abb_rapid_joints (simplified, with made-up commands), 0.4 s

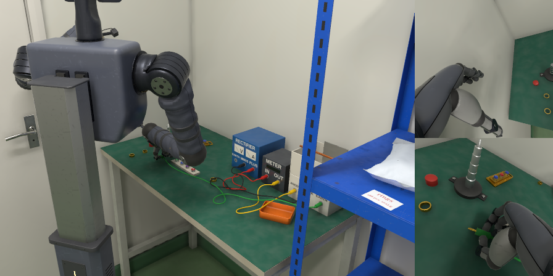R joints 23 7 -57 81 -14 -70 93, 522 15 15, 13 26 -96, 90 -44 0, 1, tips 18 35 106, 18 57 108, 6 44 68, -10 40 60, -21 40 54. L joints 60 45 -34 111 50 -100 40, 561 252 403, 0 0 -100, -100 0 0, 96, tips 15 12 123, 21 -106 124, 4 -106 125, -13 -107 122, -28 -104 102. Torso joints 873. Base. Camera -917 -641 785, 88 27 -39, 29 -96 0
T_ROB_R: MoveAbsJ [22.6,6.7,-56.9,81.2,-13.5,-69.5,92.7], v10, fine, tool0;
T_ROB_R: g_MoveTo 0.8;
T_ROB_R: Set_thumb [17.7,34.5,105.7];
T_ROB_R: Set_index [18.5,56.9,107.6];
T_ROB_R: Set_middle [6.4,43.7,67.6];
T_ROB_R: Set_ring [-9.6,39.9,59.9];
T_ROB_R: Set_little [-20.9,39.7,54.0];
T_ROB_L: MoveAbsJ [59.5,45.2,-34.5,111.0,50.3,-100.5,39.6], v10, fine, tool0;
T_ROB_L: g_MoveTo 96.0;
T_ROB_L: Set_thumb [15.0,12.0,123.1];
T_ROB_L: Set_index [21.1,-105.7,124.2];
T_ROB_L: Set_middle [4.0,-106.2,125.3];
T_ROB_L: Set_ring [-12.6,-106.9,121.5];
T_ROB_L: Set_little [-28.1,-104.4,102.2];
Set_torso [872.8];
Set_base [0.0,0.0,0.0];

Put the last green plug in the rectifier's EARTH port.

T_ROB_R: MoveAbsJ [18.2,16.0,-55.7,104.5,-11.2,-82.3,89.5], v300, fine, tool0;
T_ROB_R: g_MoveTo 0.0;
T_ROB_R: Set_thumb [18.7,43.5,101.3];
T_ROB_R: Set_index [20.5,47.9,103.2];
T_ROB_R: Set_middle [6.4,43.7,63.6];
T_ROB_R: Set_ring [-9.6,40.9,57.4];
T_ROB_R: Set_little [-21.0,40.7,51.6];
T_ROB_L: MoveAbsJ [59.5,45.2,-34.5,111.1,50.3,-100.5,39.7], v10, fine, tool0;
